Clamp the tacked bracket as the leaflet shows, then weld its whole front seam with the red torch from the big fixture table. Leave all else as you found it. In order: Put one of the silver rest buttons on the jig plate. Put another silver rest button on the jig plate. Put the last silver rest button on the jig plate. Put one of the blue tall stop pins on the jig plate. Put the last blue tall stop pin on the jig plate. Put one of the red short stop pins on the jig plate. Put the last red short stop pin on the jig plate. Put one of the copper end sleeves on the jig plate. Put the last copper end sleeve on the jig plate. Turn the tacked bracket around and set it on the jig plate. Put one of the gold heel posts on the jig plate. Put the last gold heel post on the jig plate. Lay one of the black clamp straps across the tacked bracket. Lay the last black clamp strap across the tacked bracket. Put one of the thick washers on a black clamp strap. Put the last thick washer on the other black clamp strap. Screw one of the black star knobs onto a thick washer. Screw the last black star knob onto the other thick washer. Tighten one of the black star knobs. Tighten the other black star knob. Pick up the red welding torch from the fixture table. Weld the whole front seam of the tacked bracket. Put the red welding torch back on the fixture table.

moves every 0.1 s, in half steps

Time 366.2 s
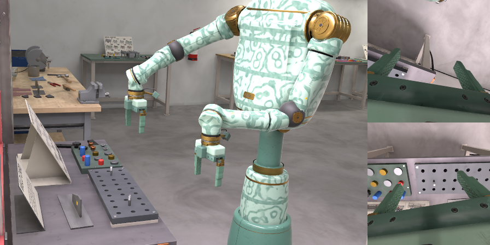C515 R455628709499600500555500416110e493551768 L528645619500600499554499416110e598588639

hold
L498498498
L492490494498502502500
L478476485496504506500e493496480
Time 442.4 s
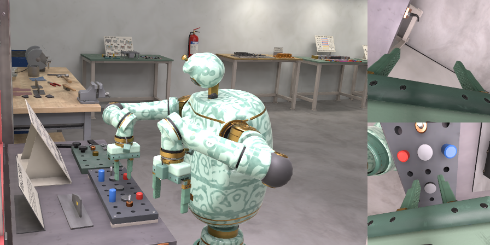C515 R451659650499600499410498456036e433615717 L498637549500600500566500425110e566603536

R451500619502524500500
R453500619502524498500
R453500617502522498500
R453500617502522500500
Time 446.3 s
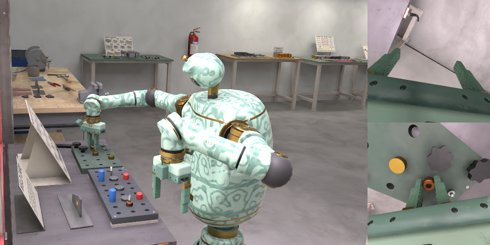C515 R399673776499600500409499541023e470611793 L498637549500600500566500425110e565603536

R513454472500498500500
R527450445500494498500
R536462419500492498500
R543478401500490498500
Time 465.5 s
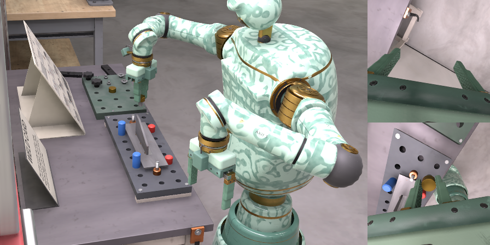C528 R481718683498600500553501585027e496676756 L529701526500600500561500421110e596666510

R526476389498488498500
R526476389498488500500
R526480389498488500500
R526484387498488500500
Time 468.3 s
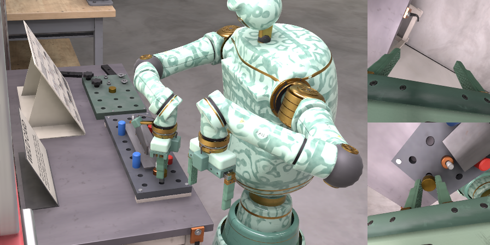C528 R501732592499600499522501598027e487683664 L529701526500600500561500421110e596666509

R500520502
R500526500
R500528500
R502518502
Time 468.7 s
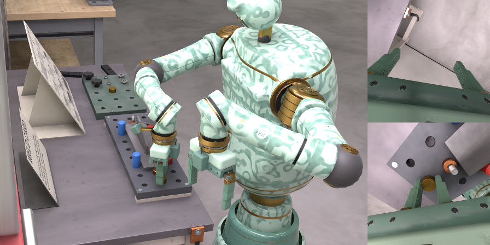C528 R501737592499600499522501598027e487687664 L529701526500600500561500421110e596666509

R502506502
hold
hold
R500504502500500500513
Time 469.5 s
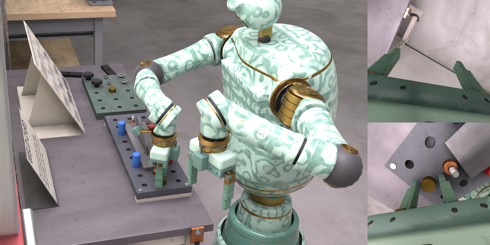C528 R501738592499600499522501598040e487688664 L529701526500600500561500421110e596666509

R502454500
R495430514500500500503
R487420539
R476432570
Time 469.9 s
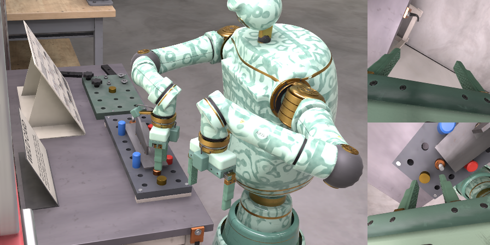C528 R499723598498600498522502598043e484680667 L529701526500600500561500421110e596666509

R467454597
R462472614502500498500
R461476620e470494615
R459476622
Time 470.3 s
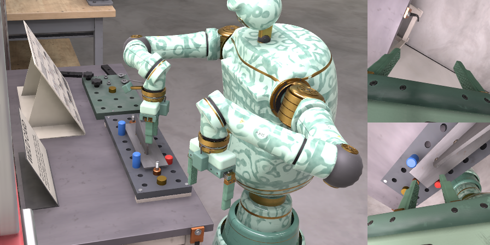C528 R491717622499600498522502598043e477676689 L529701526500600500561500421110e596666510

R461478620
R461480620
R461486620
R459492622
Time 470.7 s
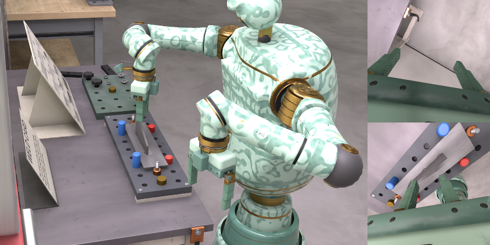C528 R483713647499600498522502598043e476673715 L529701526500600500561500421110e596666509

R459498622
R459506622
R461514622
R463522620
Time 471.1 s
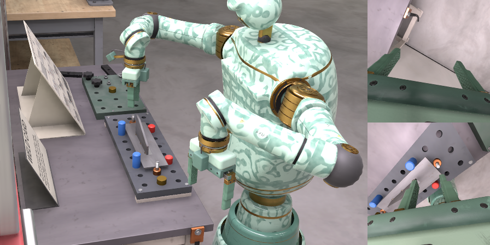C528 R474715672499600499522502598043e485672741 L529701526500600500561500421110e596666510

R460526618
R462528618
R463528620
R460528618
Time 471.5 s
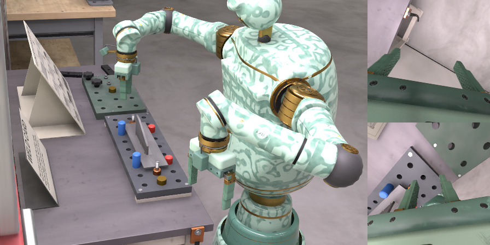C528 R466721698499600499522501598043e500673760 L529701526500600500561500421110e596666510

R460528616
R462528616
R460528616
R460528618
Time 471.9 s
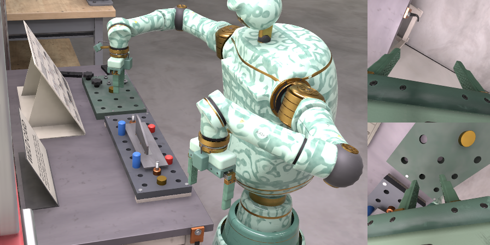C528 R458727722499600499522501598043e512673769 L529701526500600500561500421110e596666510

R460528618
R465526606
R473524583
R483520554
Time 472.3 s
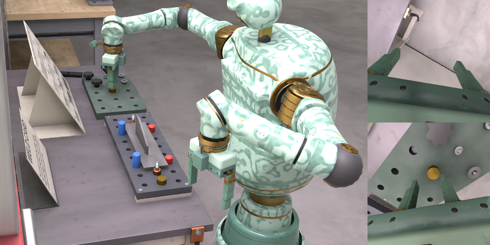C528 R451733743499600499522501598043e518673772 L529701526500600500561500421110e596666510

R492510525
hold
hold
hold
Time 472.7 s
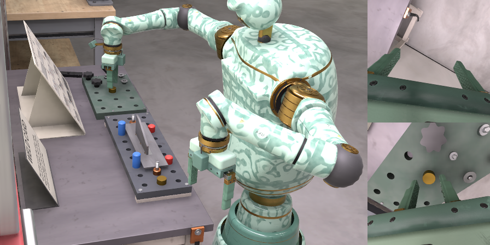C528 R450734744499600500522500598043e518673772 L529701526500600500561500421110e596666510

hold
hold
hold
R500500498
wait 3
R500506502
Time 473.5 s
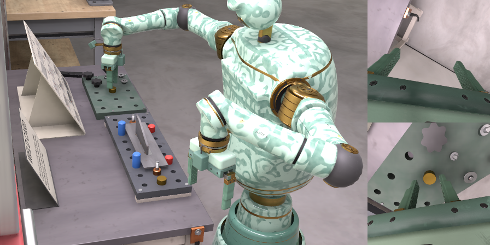C528 R450734744499600500522500598043e518673772 L529701526500600500561500421110e596666509

R500516504500498500500
R500526502
R500530500
R502522500
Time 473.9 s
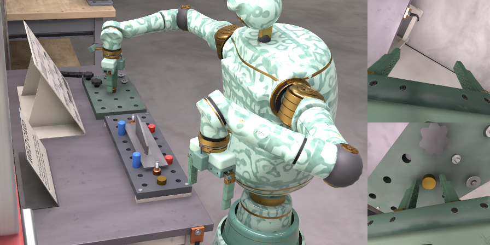C528 R450739744499600500521500598043e517674772 L529701526500600500561500421110e596666510

hold
hold
hold
R500498500500500500460
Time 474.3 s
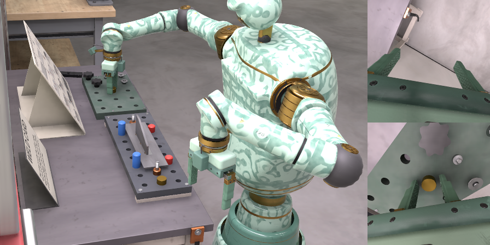C528 R450740744499600500521500598038e517674772 L529701526500600500561500421110e596666510

R500498500500500500460
R500498500500500500473
hold
R502486500
R502466500
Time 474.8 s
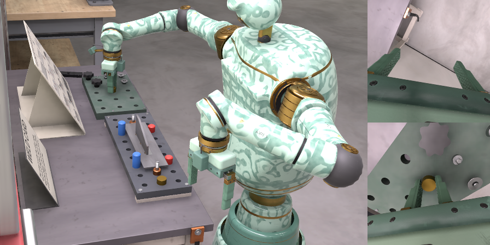C528 R450739744499600500521500598027e517674772 L529701526500600500561500421110e596666510

R507450485
R514448459
R526458431
R534476411
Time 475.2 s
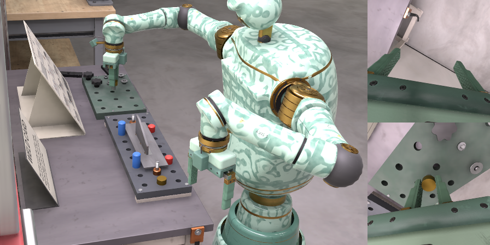C528 R453729736499600500521500598027e517673772 L529701526500600500561500421110e596666510

R537490400
R539496396
R541498396
R541498394e455502470
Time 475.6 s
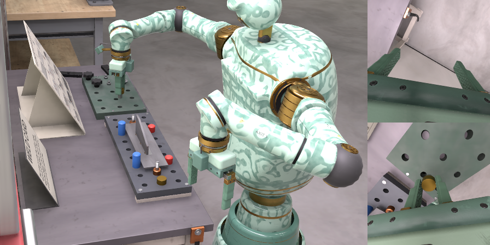C528 R461728714499600500521500598027e511674768 L529701526500600500561500421110e596666510

R539498396
R539500396498500500500
R536508408
R528514431
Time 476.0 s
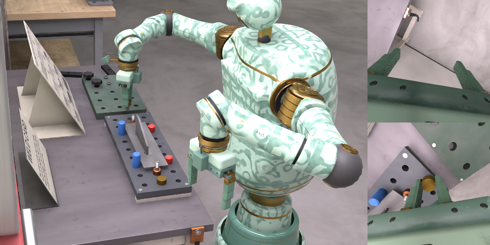C528 R469728693499600500521501598027e500676759 L529701526500600500561500421110e596666509

R516514458
R507506483
hold
hold
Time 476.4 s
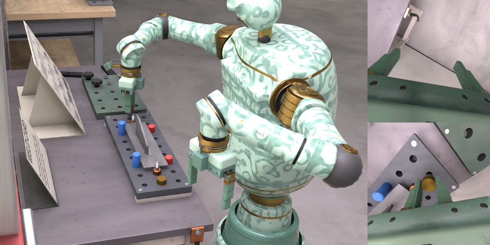C528 R471730687499600499521501598027e497678756 L529701526500600500561500421110e596666509

hold
R500506502
R500512502
R500516502
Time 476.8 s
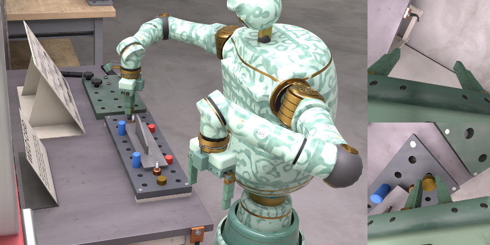C528 R471732688499600499521501598027e497678756 L529701526500600500561500421110e596666509

R500518502
R500526500
R500530500
R500520500
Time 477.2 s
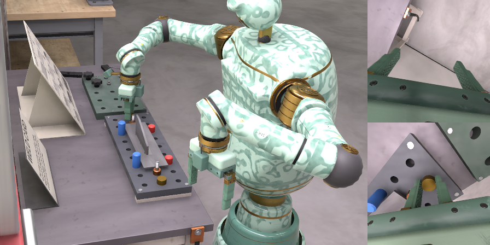C528 R471738688499600499521501598027e497680756 L529701526500600500561500421110e596666509

hold
hold
R500502500500500500513
hold
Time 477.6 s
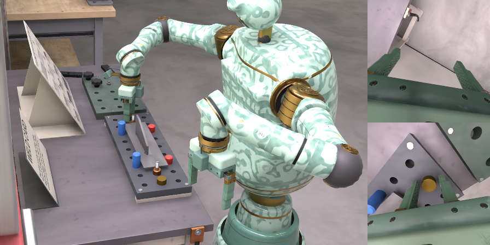C528 R471738688499600499521501598040e497681756 L529701526500600500561500421110e596666509

hold
hold
R502482502
R500456504
